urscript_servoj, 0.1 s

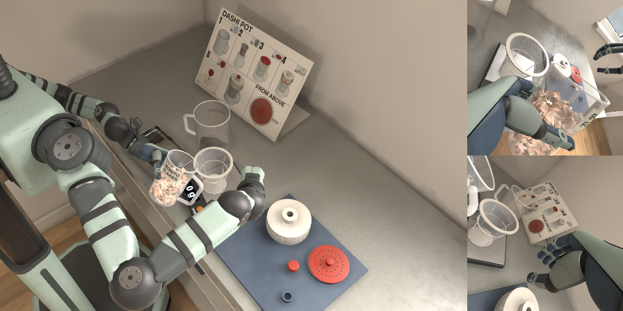R joints 107 116 80 113 53 -23 -117, 352 -443 223, 22 14 -97, 81 52 26, 26, tips 13 20 105, 18 59 106, 3 59 106, -10 59 102. L joints 35 9 104 113 26 39 -17, 270 -247 185, -38 -92 -11, -78 25 56, 80, tips 12 7 104, 18 -87 105, 3 -84 105, -11 -83 102. Torso joints 777. Base. Camera -142 -815 1130, 47 40 -78, 65 -76 0
servoj([1.8589, 2.0318, 1.3984, 1.9786, 0.9169, -0.4088, -2.0431]) # right
rq_move(173) # right
set_thumb([0.013, 0.020, 0.105]) # right
set_index([0.018, 0.059, 0.106]) # right
set_middle([0.003, 0.059, 0.106]) # right
set_ring([-0.010, 0.059, 0.102]) # right
servoj([0.6123, 0.1492, 1.8227, 1.9724, 0.4477, 0.6853, -0.2880]) # left
rq_move(3) # left
set_thumb([0.012, 0.007, 0.104]) # left
set_index([0.018, -0.087, 0.105]) # left
set_middle([0.003, -0.084, 0.105]) # left
set_ring([-0.011, -0.083, 0.102]) # left
set_torso([0.777])
set_base([0.000, 0.000, 0.0000])

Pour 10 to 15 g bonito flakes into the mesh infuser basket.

rq_move(172) # right
servoj([0.6180, 0.1455, 1.8373, 1.9661, 0.4861, 0.6755, -0.2374]) # left
rq_move(50) # left
set_thumb([0.013, -0.026, 0.106]) # left
set_index([0.018, -0.070, 0.109]) # left
set_middle([0.003, -0.073, 0.105]) # left
set_ring([-0.011, -0.078, 0.103]) # left
